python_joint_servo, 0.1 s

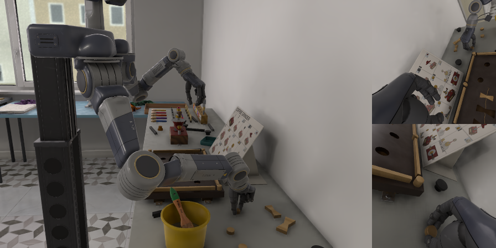R joints 54 49 -91 74 76 -49 -45, 511 -159 16, 1 1 -100, 53 85 1, 16, tips 16 31 124, 24 61 125, 6 63 125, -9 40 59, -21 40 53. L joints 76 65 -57 115 85 -92 -10, 406 265 311, 1 0 -100, -77 64 -1, 21, tips 15 -29 124, 24 -65 126, 7 -65 126, -10 -40 66, -21 -39 60. Torso joints 644. Base. Camera 243 -1007 555, 10 96 -26, 100 -9 2
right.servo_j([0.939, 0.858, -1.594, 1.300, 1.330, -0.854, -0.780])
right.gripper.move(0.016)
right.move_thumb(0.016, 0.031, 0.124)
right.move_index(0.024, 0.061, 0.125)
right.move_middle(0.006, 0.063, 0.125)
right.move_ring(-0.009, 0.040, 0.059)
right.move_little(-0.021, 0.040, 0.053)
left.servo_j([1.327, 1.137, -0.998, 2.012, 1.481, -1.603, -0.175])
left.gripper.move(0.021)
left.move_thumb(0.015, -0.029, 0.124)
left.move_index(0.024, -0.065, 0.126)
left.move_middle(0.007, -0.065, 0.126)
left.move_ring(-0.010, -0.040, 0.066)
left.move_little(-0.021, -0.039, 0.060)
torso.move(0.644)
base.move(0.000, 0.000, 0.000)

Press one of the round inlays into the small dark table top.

right.servo_j([0.941, 0.859, -1.592, 1.297, 1.335, -0.856, -0.787])
right.gripper.move(0.001)
right.move_thumb(0.016, 0.045, 0.119)
right.move_index(0.022, 0.053, 0.122)
right.move_middle(0.006, 0.054, 0.121)
right.move_ring(-0.010, 0.040, 0.058)
right.move_little(-0.021, 0.041, 0.052)
left.move_thumb(0.015, -0.029, 0.125)
left.move_index(0.023, -0.064, 0.126)
